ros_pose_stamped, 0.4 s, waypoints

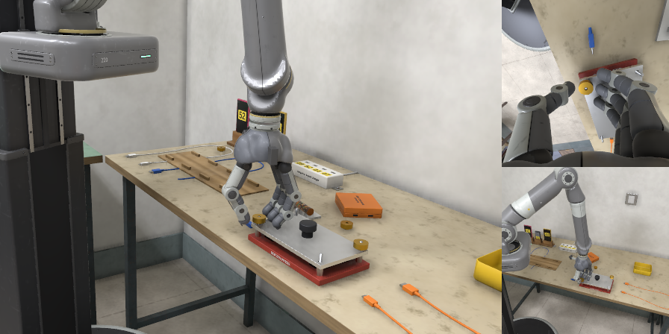R 467 71 65, 0 0 -100, 71 70 0, 37, tips 0 -31 176, 30 28 178, 0 29 178, -30 29 178. Base. Camera 874 -800 458, -42 86 -30, 89 46 5
pose: {position: {x: 0.4672, y: 0.0706, z: 0.0650}, orientation: {x: 0.387, y: 0.922, z: 0.000, w: 0.001}}
gripper: {position: 0.0369}
thumb: {thumb_x: 0.0000, thumb_y: -0.0312, thumb_z: 0.1763}
index: {index_x: 0.0303, index_y: 0.0281, index_z: 0.1778}
middle: {middle_x: 0.0000, middle_y: 0.0290, middle_z: 0.1781}
ring: {ring_x: -0.0303, ring_y: 0.0285, ring_z: 0.1780}
base: {forward: 0.0000, left: 0.0000, turn_left: 0.000}

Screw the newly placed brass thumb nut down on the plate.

pose: {position: {x: 0.4682, y: 0.0696, z: 0.0650}, orientation: {x: -0.017, y: 1.000, z: 0.000, w: 0.001}}
gripper: {position: 0.0367}
thumb: {thumb_x: 0.0000, thumb_y: -0.0314, thumb_z: 0.1763}
index: {index_x: 0.0303, index_y: 0.0284, index_z: 0.1775}
middle: {middle_x: 0.0000, middle_y: 0.0286, middle_z: 0.1780}
ring: {ring_x: -0.0303, ring_y: 0.0282, ring_z: 0.1779}
base: {forward: -0.0002, left: 0.0000, turn_left: 0.000}
